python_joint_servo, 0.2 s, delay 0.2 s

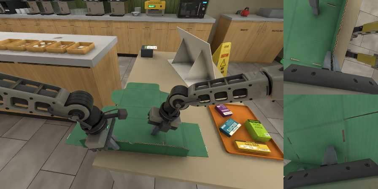R joints 94 30 -119 104 -88 45 73, 413 -50 795, 3 32 -95, -5 -95 -32, 0. L joints 103 41 -125 124 -92 45 -15, 340 93 825, 0 -31 -95, -100 6 -2, 3. Torso joints 358. Base. Head 0 40. Camera 124 0 1241, 77 0 -64, 0 -100 0
right.servo_j([1.646, 0.531, -2.071, 1.817, -1.528, 0.788, 1.276])
right.gripper.move(0.000)
left.servo_j([1.803, 0.724, -2.173, 2.161, -1.605, 0.793, -0.266])
left.gripper.move(0.003)
torso.move(0.358)
base.move(0.000, 0.000, 0.000)
head.move(0.001, 0.697)

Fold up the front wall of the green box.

right.servo_j([1.714, 0.621, -2.106, 1.940, -1.562, 0.844, 1.351])
right.gripper.move(0.002)
left.servo_j([1.774, 0.717, -2.185, 2.148, -1.620, 0.781, -0.256])
left.gripper.move(0.000)
torso.move(0.357)
